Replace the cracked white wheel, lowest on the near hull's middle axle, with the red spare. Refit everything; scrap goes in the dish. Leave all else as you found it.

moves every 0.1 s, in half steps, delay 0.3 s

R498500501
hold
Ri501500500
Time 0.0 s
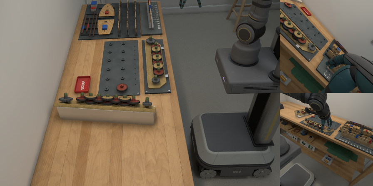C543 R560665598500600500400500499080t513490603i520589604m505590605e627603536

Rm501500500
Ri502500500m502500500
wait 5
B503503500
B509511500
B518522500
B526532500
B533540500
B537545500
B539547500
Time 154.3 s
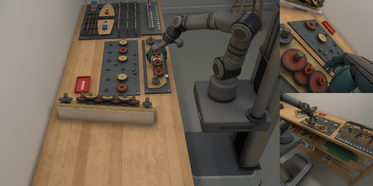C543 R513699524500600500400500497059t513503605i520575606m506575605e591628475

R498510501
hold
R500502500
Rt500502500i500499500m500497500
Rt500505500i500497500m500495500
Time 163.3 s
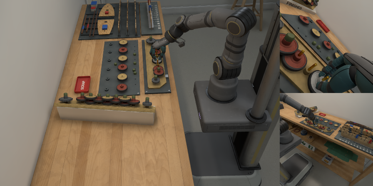C543 R513702533490599499401490496009t513527604i520548606m506549605e588626481

hold
R498494501
R498478501
R498458501
R498444501
R490432498e499508472
R474418491e495508476
R446416480e491504487
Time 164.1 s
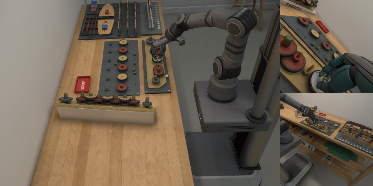C543 R513699533490599499401490497007t513528604i520548605m505549605e588627479

R419428467
R394450457
R382472452
R377490450
R380502450e473488582
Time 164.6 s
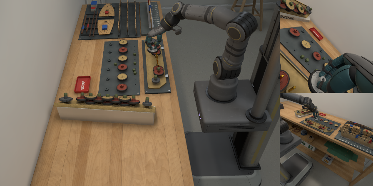C543 R506683530490600500401490497007t513528604i520547605m505549605e587628476

R391508454e480492618
R408504461501500504500e489500644
R422500467500500506500e484510638
R428502472e468518607
R424512470498500504500e446524573
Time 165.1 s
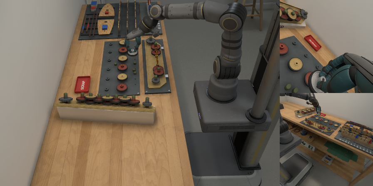C543 R480681518492600499400492497007t513528604i520547605m505549605e582625498

R408522463500500503500e421534552
R393528455e399544537
R382536449501500502500e386554521
R379540449
R379544449
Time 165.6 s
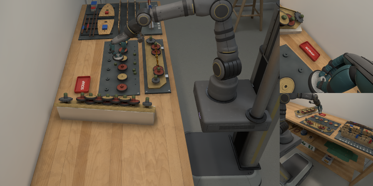C543 R465682512489599499401489497007t513528604i520547605m505549605e574629514

R383546450
R387552452
R400554457
R424554468
R452544481
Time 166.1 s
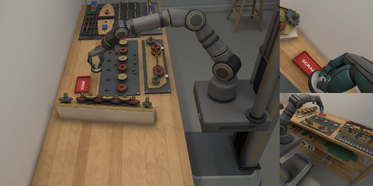C543 R439690501489599499401489497007t513528604i520547605m505549605e548643515

R477526491
R490510498
R498500501500500503500
hold
hold
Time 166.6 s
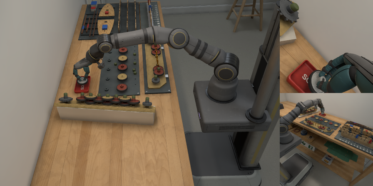C543 R424701494489599499401489497007t513528604i520547605m505549605e533659507

hold
hold
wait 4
R500508500
R502520499
R502524499
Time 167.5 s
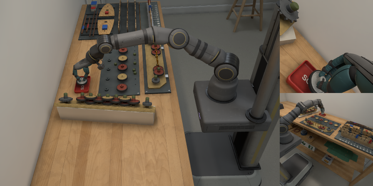C543 R424701494488599499401488497007t513528604i520547605m505549605e534659508

R502522499t501507498i499496499m500497499
R500512500t500502500i500499500m500499500
Rt500499500i500501500m500501500
Rt500499500i500501500m500501500
Rt500498500i500502500m500502500
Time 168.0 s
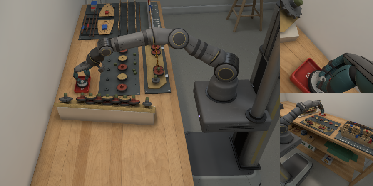C543 R424705493488599499401488497007t513528604i520548605m505549605e534659508

Rt500497500i500503500m500503500
Rt500494500i500507500m500506500
hold
hold
Ri499503500m501502500
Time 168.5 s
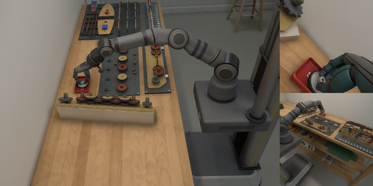C543 R424705493488599499401488497013t512525605i521551605m505552605e533659508

R500496500t500498500i499503500m501502500
R500480500t501491500i499508500m501508500
R507462499t500487500i500512500m500513500
R536454493500500497500t500484500i500516500m500517500
R572460485t500488500i500513500
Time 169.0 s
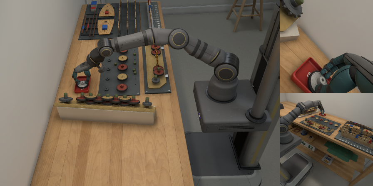C543 R424704493488599499401488497026t512520604i520559605m506558605e533659508

R605472478500500494500
R624486475501500492500e596402510
R630496473501500489500
R630504473500500487500
R627512472500500487500
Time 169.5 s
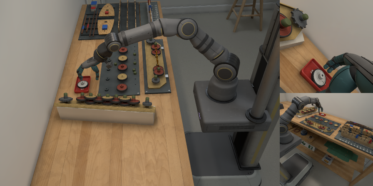C543 R437697491489599499401489497058t513504605i520575605m506575605e542648509

R621518475500500487500
R598526479501500489500
R569528485501500492500
R537522491
hold
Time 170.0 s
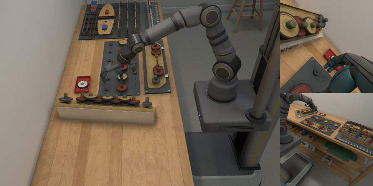C543 R464699485497600500400497497059t513503604i520576605m506575605e563631507

hold
hold
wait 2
R498510501
R500520500
R500524500
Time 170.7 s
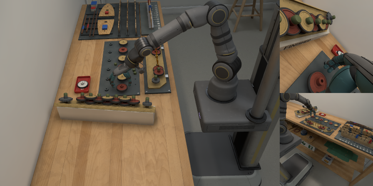C543 R471702484500600500400500497059t513503604i520576605m506575605e569629504

R500518500
R500512503
hold
hold
Rt500503500i500498500m500497500
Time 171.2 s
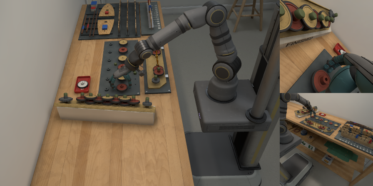C543 R471706484500600500400500497059t513503604i520576605m506575605e567629504

Rt500505500i500496500m500495500
Rt500505500i500496500
Rt500505500i500495500m500495500
Rt500505500i500495500m500495500
Rt499500500i500495500m500495500
Rt500499500i500495500m499500500
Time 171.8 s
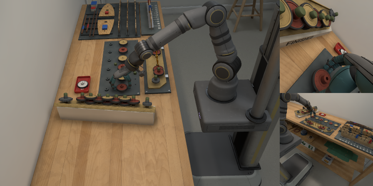C543 R471706484500600500400500497052t513507604i520573605m506571605e567629504

Rt500501500i501500500m500499500
Rt501508500i500499500m500498500
Rt501513499i500497500m500495499
R500498500t501514499i499495500m500494499
R500490500
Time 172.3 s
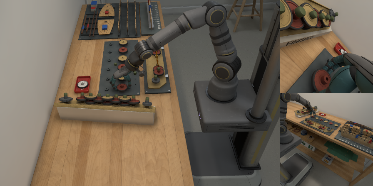C543 R471706484500600500400500497048t513507604i520567605m505568605e567629504

R501480504t500513498i499493499m500492498
R517466523
R536458545
R559456568
R572462580
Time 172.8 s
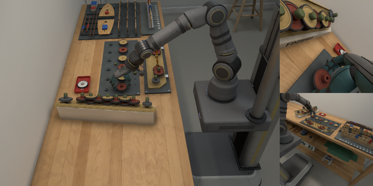C543 R471705484500600500400500497045t513510605i520568606m505568605e568629504

R580470590500500497500
R580474592
R580474592
R580476592498498501500
R583480593
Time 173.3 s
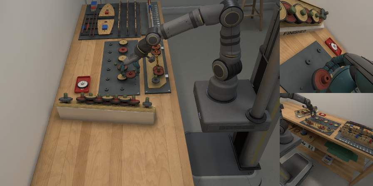C543 R485696500500600500400500497045t513510604i520567605m505568605e585625492

R584486594
R583492593t502514499m500493499e516504481
R577498589
R561508571
R544514551
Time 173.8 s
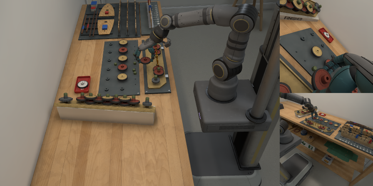C543 R500692518499600500400499496045t513510604i520567605m505568605e592626485

R525514529
hold
hold
hold
hold
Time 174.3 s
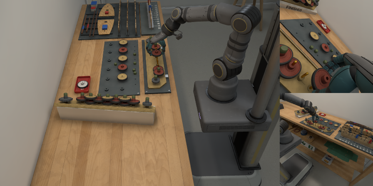C543 R513694533500600500400500496045t514510604i520567605m505567605e593626485

hold
hold
R496500501
hold
hold
Rt500513499
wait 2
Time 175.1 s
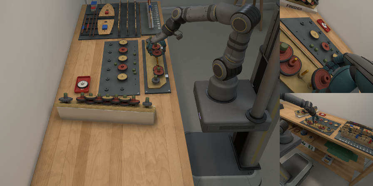C543 R513694533500600500400500496045t514510604i520567605m505567605e593626485

R500506500
R500512500
R500514500
R500512500
R498510501
R498508501
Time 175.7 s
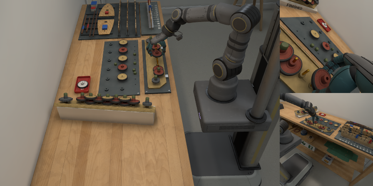C543 R513696533500600500400500496045t513509605i520567605m505567605e593626485

R498506501
hold
hold
hold
R500512500
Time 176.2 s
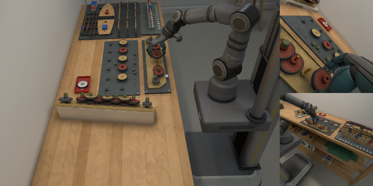C543 R513697533500600500400500496045t513509605i520567605m505567605e593625486

R500524500
R500532500
R498532501
R498530501
R498526501t500511499i500496500m500495499
Rt500504500i500499500m500498500
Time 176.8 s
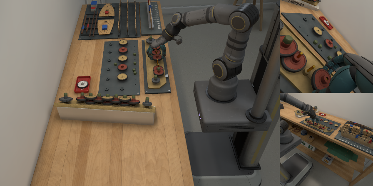C543 R513701533500600500400500496045t513509605i520567605m505567605e592625487

R500508500t500499500i500501500m500501500
Rt500499500
Rt500498500i500502500m500502500
Rt500498500i500503500m500503500
Rt500495500i500507500m500507500
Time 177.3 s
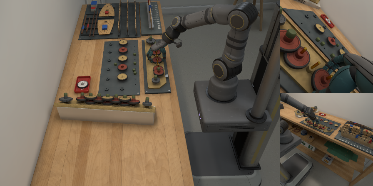C543 R513705533500600500400500496047t513508605i520568605m505568605e591625489

Rt500496500i500508500m500507500
Rt500498500i500509500m500507501
Ri500507500m500505501
R497500500t500499500i500506500m500506501
R497486500i500501500
R493466504i500498500
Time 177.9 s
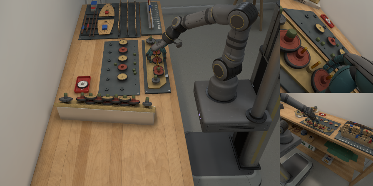C543 R513705533499600500400499496059t513503605i520576605m505574605e591625489

R475446517i500497500m501500500
R452438531t500501500i500497500m500497500
R424452547
R406470557i500499500
R396490563
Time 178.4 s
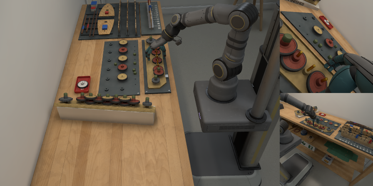C543 R511699534500600500400500496063t513502605i520577605m506579606e590625490

R393502566
R393512566
R393520566
R396528563
R405534558
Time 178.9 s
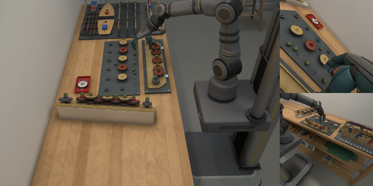C543 R493694545501600499400501496060t513503605i520576605m505576606e580626506

R424538547
R447536533
R470524518
hold
hold
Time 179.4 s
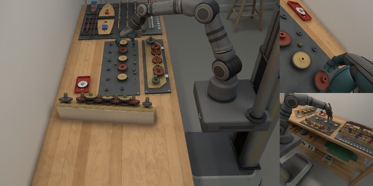C543 R472699558501600499400501496060t513503605i520576605m505576606e564637523

hold
hold
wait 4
R502508499
R502516499
R500520500
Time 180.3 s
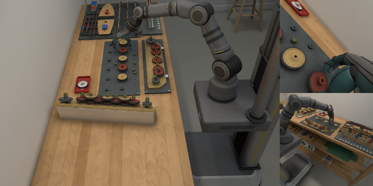C543 R468703560500600500400500496060t513503605i520576605m505576606e560640526

R498518501
hold
hold
hold
Rt500502500i500497500m500497500
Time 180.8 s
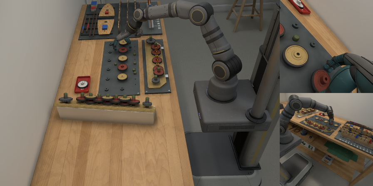C543 R468706560500600500400500496060t513503605i520576605m505576606e560640526

Rt500504500i500495500m500495500
Ri500495500
Rt500504500i500495500m500495500
R500500500t500504500i500495500m500495500
Rt500504500i500495500m500495500
Rt500504500i500495500m500494500
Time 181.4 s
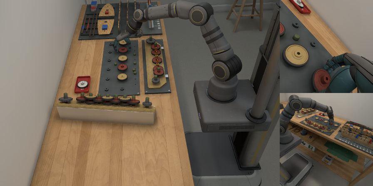C543 R468706560500600500400500496052t513506605i520571605m505572606e560640526

Rt500501500i500499500m500499500
Rt500506500i500498500m500498499
Rt500511499i499496500m500496499
Rt500514499i499495500m500495499
R500492500m500494499
R503482497t501513498i499493499m500492498
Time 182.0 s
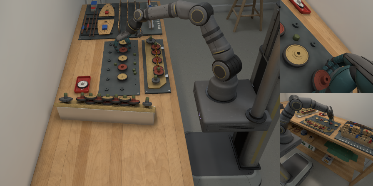C543 R468706560500600500400500496047t513508605i520567605m505568606e560640526

R529466488
R560454475
R591452461
R610456453
R620464449
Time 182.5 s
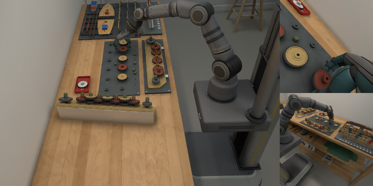C543 R471703559500600500400500496044t513509604i520566605m505567605e564636524

R623470447
R623478447
R620486449
R599498459
R573506469
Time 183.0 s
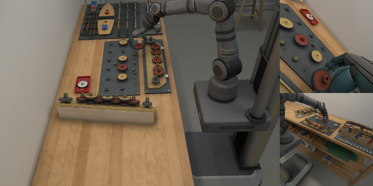C543 R495694549499600500400499497044t513509604i520566605m505567605e582626504

R542508482
hold
hold
hold
hold
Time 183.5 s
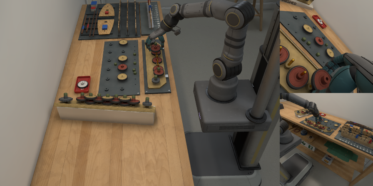C543 R512694542499600500400499497044t513509604i520566605m505567605e589625491

R498506501496500498500
R500510500493500501500
R500512500493500501500
R500512500
R497510500
R497510500
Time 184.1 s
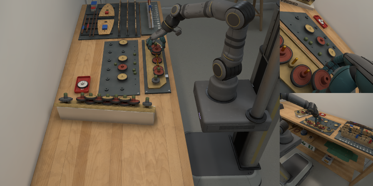C543 R513695542500600498400500496044t513509604i520566605m505567605e589625492

hold
Ri500494499m500494499
R498506501
hold
hold
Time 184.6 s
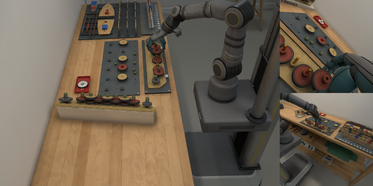C543 R513696542499600496400499496044t513509604i520566605m505566605e589625493

hold
R497506500
hold
R500506500
hold
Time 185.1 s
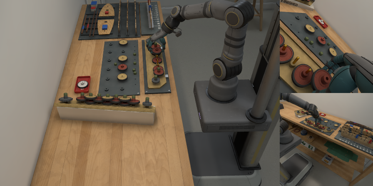C543 R513696542499600496400499496044t513509604i520566605m505567605e589625493

R501500502
hold
R500502500
hold
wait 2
R500512500
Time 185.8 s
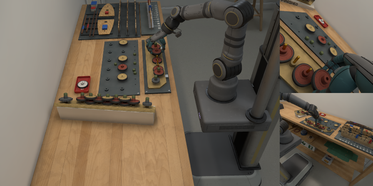C543 R513697542500600496400500496044t513509604i520566605m505567605e589625493

R500524500
R500530500
R500526500t501510500i499495500m500495500
R500516500t500503500i500498500m500498500
Rt500499500i500501500m500501500
Rt500498500i500501500
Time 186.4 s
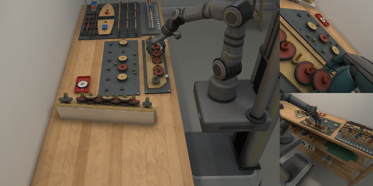C543 R513701542500600496400500496044t513509604i520566605m505567605e588625494

Rt500498500i500502500m500502500
Rt500498500i500502500m500502500
R498500501t500495500i500506500m500506500
Rt500496500
Rm500504500
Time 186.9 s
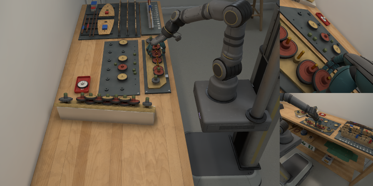C543 R513703542500600496400500496049t512507604i520569605m505570605e588625495

Rm500501500
R498496501i500502500m500501500
R497480500
R492462497
R462454483
R429456469
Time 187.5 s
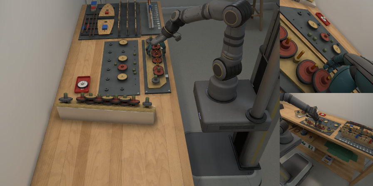C543 R513702542500600496400500496058t512503604i520574605m505575605e588625495

R400472457502500499500
R386490450503500500500
R379506446
R378516444504500502500
R379524446e440518565
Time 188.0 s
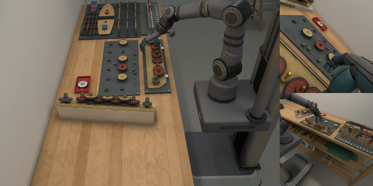C543 R503695537500600497400500496059t512503604i520575605m505575605e587625496

R387530449
R409534459501500502500
R435534471
R464526483
R483512493501500502500
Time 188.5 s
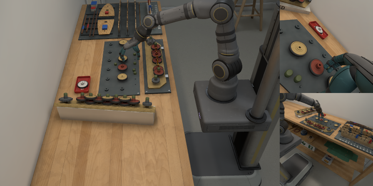C543 R478698526501600499400501496059t512503604i520575605m505575605e575627508

hold
hold
hold
hold
R500510500
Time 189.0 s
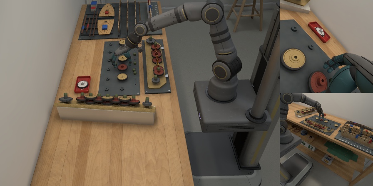C543 R470702522500600500400500496059t512503604i520575605m505575605e568630512

R498518501
R498522501
R500520503
R500512500
hold
hold
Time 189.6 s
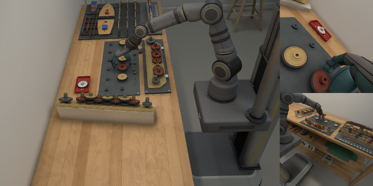C543 R469705522500600500400500496059t512503604i520575605m505575605e568631512

Rt500504500i500497500m500497500
Rt500506500i500495500m500495500
hold
Rt500506500i500495500m500495500
Rt500505500i500495500m500495500
Rt501500500i500495500m500495500
